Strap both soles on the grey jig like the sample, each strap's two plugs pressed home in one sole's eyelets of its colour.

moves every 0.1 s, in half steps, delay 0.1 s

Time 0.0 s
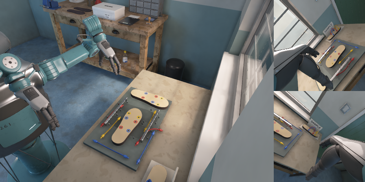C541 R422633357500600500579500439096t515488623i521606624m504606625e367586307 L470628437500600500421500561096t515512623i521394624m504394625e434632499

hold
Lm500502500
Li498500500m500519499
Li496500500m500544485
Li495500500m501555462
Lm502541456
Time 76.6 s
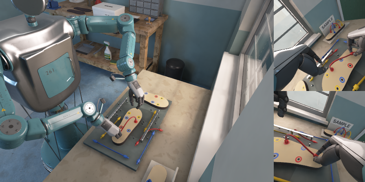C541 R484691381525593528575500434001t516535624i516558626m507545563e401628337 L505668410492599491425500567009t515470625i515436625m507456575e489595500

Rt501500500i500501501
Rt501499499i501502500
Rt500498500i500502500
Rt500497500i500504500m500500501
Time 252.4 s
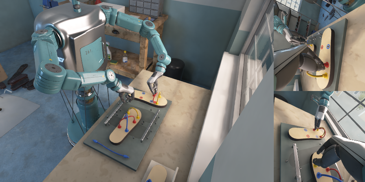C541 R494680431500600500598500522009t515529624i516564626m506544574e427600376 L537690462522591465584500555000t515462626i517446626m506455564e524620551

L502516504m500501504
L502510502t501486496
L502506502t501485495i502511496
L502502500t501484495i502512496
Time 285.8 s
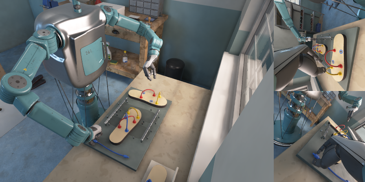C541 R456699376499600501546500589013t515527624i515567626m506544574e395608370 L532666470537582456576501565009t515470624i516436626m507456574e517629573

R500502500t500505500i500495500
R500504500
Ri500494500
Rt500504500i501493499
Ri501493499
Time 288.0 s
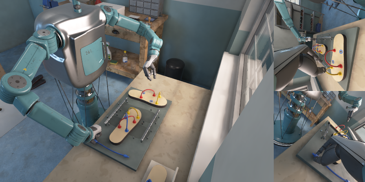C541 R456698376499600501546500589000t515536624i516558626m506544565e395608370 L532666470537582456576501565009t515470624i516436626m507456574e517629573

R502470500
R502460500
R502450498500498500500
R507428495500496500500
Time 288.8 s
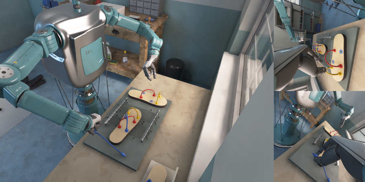C541 R459673374499600500542500591001t515536624i516558626m506545563e390599369 L532666470537582456576501565009t515470624i516436626m507456574e517629573

R517450492502494500500
R517430492500492500500
R515406494500490500500
R516392496500488500500
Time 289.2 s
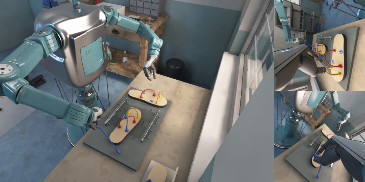C541 R462658373499600501536500593001t515536624i516558626m506545563e392596369 L532666470537582456576501565009t515470624i516436626m507456574e517629573

R516392500500488500500e520464499
R521394509500488500500e525460503
R527394519500488500500e531464502
R532402532500486500500e539466505
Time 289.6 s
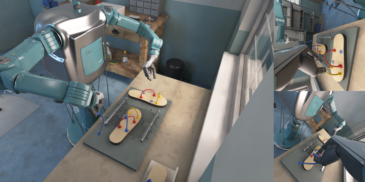C541 R466636374499600501528500596001t515536624i516558626m506545563e397589370 L532666470537582456576501565009t515470624i515436626m507456574e517629573

R540416543500486500500e545462508
R548436556500488500500
R553458568500488500500
R558480577500488500500
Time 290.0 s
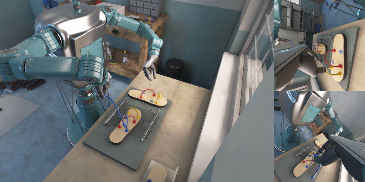C541 R474622384499600500520500598001t515536624i516558626m506545563e404583371 L532666470537582456576501565009t515470624i516436626m507456574e517629573

R561496583500488500500
R564500587502488500500e565484520
R566500588502488498500e572482525
R566500588500488498500e577486531
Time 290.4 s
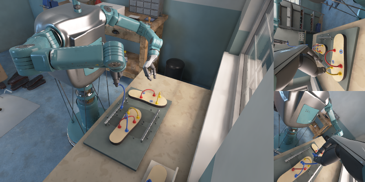C541 R487621401499600500511500599001t515536624i516558626m506545563e417580374 L532666470537582456576501565009t515470624i516436626m507456574e517629573

R566502586500488500500e579492536
R566502586500488500500e578492542
R566500586502488498500e575494547
R564500589502488498500e578496555
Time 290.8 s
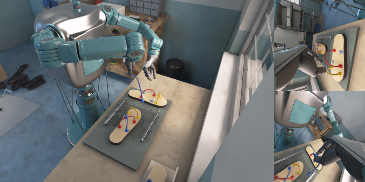C541 R502621422499600500501500600001t515536624i516558626m506545563e437577385 L532666470537582456576501565009t515470624i516436626m507456574e517628573

R564500587500488498500e576506559
R556504575500488498500e570516558 Le502500500
R549514564500488500500e559524555 L500500498500502500500
R539544553500488500500e551530548 L495504489498508498500
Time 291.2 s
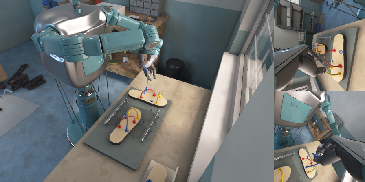C541 R514622438499600500492500600001t515536624i516558626m506545563e452580397 L532666470537582456576501565009t515470624i516436626m507456574e517628573

R532578544500488498500 L487510479493516495500
R524598531500490498500 L481518464489528491500
R517598520502492498500 L478520452487534490500
R509578511502494498500 L482524452489530491500
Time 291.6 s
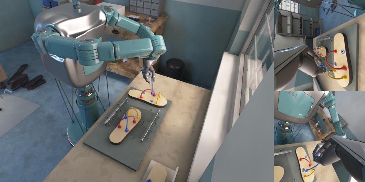C541 R519638445499600500485500599001t515536624i516558626m506545563e458587403 L529668464533577446585501553009t515470624i515436626m507456574e517631570

R505552505500496500500e509522511 L491526461491520495500
R502524504 L501522474496510497500
L504516485
R500500500500500498500 L503508494500500500500
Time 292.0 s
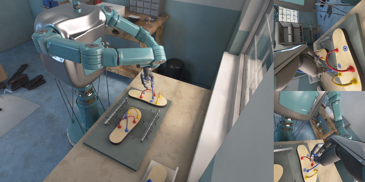C541 R520647446499600500482500598001t515536624i516558626m506545563e461593405 L528673456529573438591500542009t515470624i516436626m507456574e516636561

hold
hold
hold
hold
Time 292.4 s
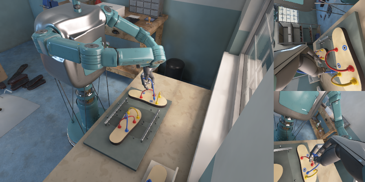C541 R520647446500600500482500598001t515536624i516558626m506545563e460593405 L528673456529573438591500542009t515470624i516436626m507456574e516636561

hold
hold
hold
hold
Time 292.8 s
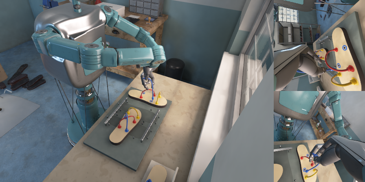C541 R520647446500600500482500598001t515536624i516558626m506545563e460593405 L528673456529573438591500542009t515470624i516436626m507456574e516636561

hold
hold
hold
hold
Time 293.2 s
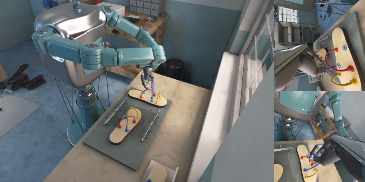C541 R520647446500600500482500598001t515536624i516558626m506545563e460593405 L528673456529573438591500543009t515470624i516436626m507456574e516636561

hold
hold
hold
hold
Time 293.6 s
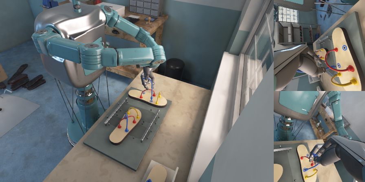C541 R520647446500600500482500598001t515536624i516558626m506545563e460593405 L528673456529573438591500543009t515470624i516436626m507456574e516636561

hold
L502518486496500499500
L507534473494500497500
L510542466494500497500
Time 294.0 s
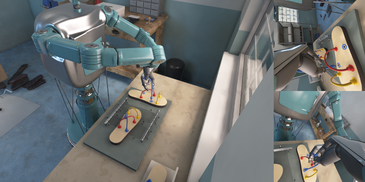C541 R520647446500600500482500598001t515536624i516558626m506545563e460593405 L529677453530572437591500542009t515470624i516436626m507456574e515638558

L512536468496500497500
L509528477
L506516487
L503506496
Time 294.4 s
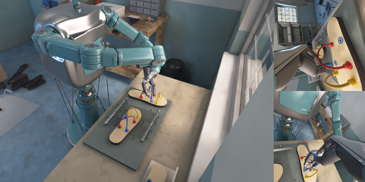C541 R520647446500600500482500598001t515536624i516558626m506545563e460593405 L530682448530570435591500542009t515470624i516436626m507456574e514641553

L502502498
hold
L500500500
hold
Lt500494500i500505500
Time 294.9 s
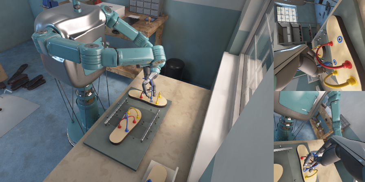C541 R520647446500600500482500598001t515536624i516558626m506545563e460593405 L531683448531570435591500542009t515470624i516436626m507456574e514641552

L502502498
Li500506500
Lt500495500i501506500
Lt500495500i501506500
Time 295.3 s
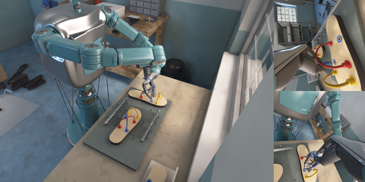C541 R520647446500600500482500598001t515536624i516558626m506545563e460593405 L531683448531570435591500542000t515464625i516442626m507456574e514641552

Lt500495500i501506500
Lt500495500i501506499
Lt500493499i501507498
Lt500492499i501508498
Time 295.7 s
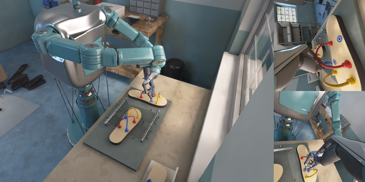C541 R520647446500600500482500598001t515536624i516558626m506545563e460593405 L531683448531570435591500542000t515461625i516446626m507456574e514641552

Lt500494498i500506498
Lt501490497i502511497m500500498
Lt501486495i502515495m500500497
Lm500500497
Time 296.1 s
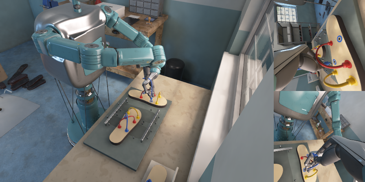C541 R520647446500600500482500598001t515536624i516558626m506545563e460593405 L531683448531570435591500542000t515461625i516446626m507456573e514641552

Li502513495m500500497
Lm500500497
R494506501501500496500 L500504502502500500500i502513496m500500497
R484516498502500488500 L502510504506500501500t501484495i502513495m500500497
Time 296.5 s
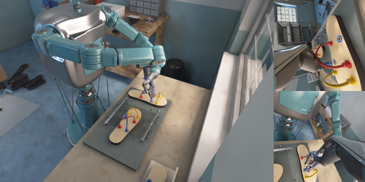C541 R520648446501600500482500598000t515536624i516558626m506545563e460593404 L531683448531570436591499542000t515461625i517449625m507456569e514641552

R473530495503500477500 L502512504508500501500m500500497
R465542492506500469500 L502510502506500501500m500500497
R463550493507500463500 Lm500500497
R465552496507500461500 L500502500502500500500
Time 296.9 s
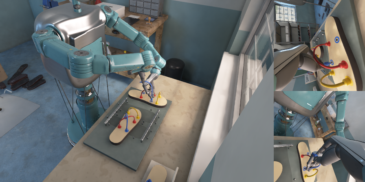C541 R514656445521598504483500598000t515536624i516558626m506545563e449597390 L532686448530573439591498542000t515460625i516448626m507456565e514641551

R474546499506500465500 Lm500499498
R482536498507500473500e458522469
R490522499504498483500
hold
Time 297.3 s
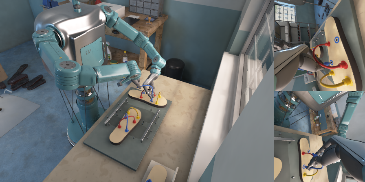C541 R511663445541591508482500598000t515536624i516558626m506545563e439602383 L531686448530573439591498542000t515460625i516448626m507455563e514640551

R498502500
R500500500500500500500
hold
R500500500 L500500502498500502500
L500502502495500505500
